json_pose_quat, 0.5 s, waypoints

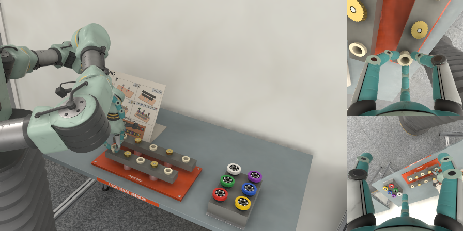R 383 15 445, 0 0 -100, 0 100 0, 142, tips 0 -82 147, 71 41 147, -71 41 147. L 401 357 100, 0 0 -100, 38 -92 0, 29, tips 0 22 145, 19 -11 146, -20 -11 146. Base. Camera 512 -812 971, 10 85 -52, 100 -7 6
{"right": {"position": [0.383, 0.015, 0.445], "rotation": [0.002, -0.001, -1.000, 0.000], "gripper": 0.142, "thumb": [0.000, -0.082, 0.147], "index": [0.071, 0.041, 0.147], "middle": [-0.071, 0.041, 0.147]}, "left": {"position": [0.401, 0.357, 0.100], "rotation": [0.002, -0.981, -0.194, -0.001], "gripper": 0.029, "thumb": [0.000, 0.022, 0.145], "index": [0.019, -0.011, 0.146], "middle": [-0.020, -0.011, 0.146]}, "base": [0.000, 0.000, 0.000]}

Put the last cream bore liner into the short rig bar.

{"right": {"position": [0.383, 0.015, 0.446]}, "left": {"position": [0.402, 0.357, 0.089], "gripper": 0.014, "thumb": [0.000, 0.018, 0.144], "index": [0.014, -0.007, 0.144], "middle": [-0.013, -0.008, 0.143]}}
